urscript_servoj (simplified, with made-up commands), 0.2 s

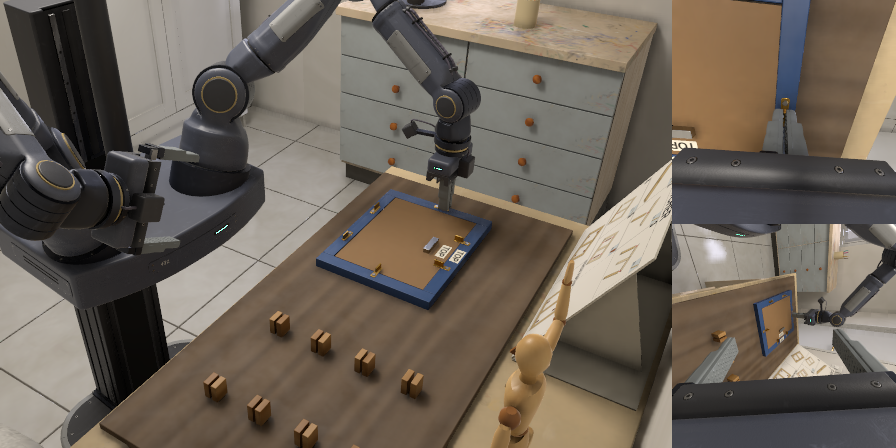R joints 23 11 7 103 36 87 -30, 373 -172 294, -10 88 -47, -6 47 88, 110. L joints 36 36 19 91 -38 53 9, 472 399 47, 0 0 -100, -12 99 0, 2. Torso joints 530. Base. Camera 1031 -653 794, -52 64 -56, 78 63 1
right: servoj([0.3997, 0.1878, 0.1171, 1.7992, 0.6318, 1.5219, -0.5311])
right: rq_move(0)
left: servoj([0.6297, 0.6287, 0.3305, 1.5873, -0.6682, 0.9323, 0.1529])
left: rq_move(250)
set_torso([0.530])
set_base([0.000, 0.000, 0.0000])

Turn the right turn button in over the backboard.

left: servoj([0.6597, 0.6372, 0.3816, 1.5879, -0.7041, 0.9484, 0.0590])
left: rq_move(254)
